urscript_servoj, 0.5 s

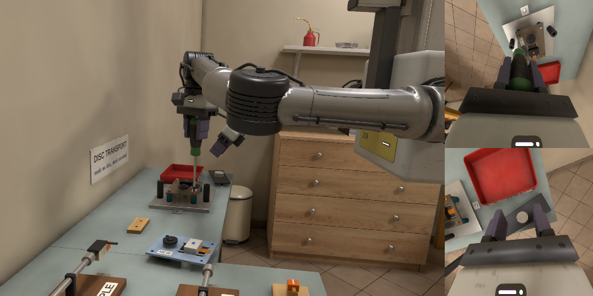R joints 69 65 -77 128 -135 83 78, 493 -309 108, 56 -14 -82, -23 -97 0, 50. L joints 90 8 -78 80 87 -102 -50, 545 -35 207, 0 1 -100, 85 -53 0, 29. Torso joints 255. Base. Camera 461 836 350, 1 -98 -20, -100 -3 5
servoj([1.2031, 1.1291, -1.3452, 2.2363, -2.3599, 1.4401, 1.3595]) # right
rq_move(120) # right
servoj([1.5644, 0.1429, -1.3669, 1.3988, 1.5268, -1.7745, -0.8794]) # left
rq_move(176) # left
set_torso([0.255])
set_base([0.000, 0.000, 0.0000])

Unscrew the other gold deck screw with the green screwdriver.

servoj([1.5663, 0.1443, -1.3687, 1.3970, 1.5307, -1.7718, 0.2565]) # left
rq_move(254) # left
set_base([0.000, 0.000, 0.0004])
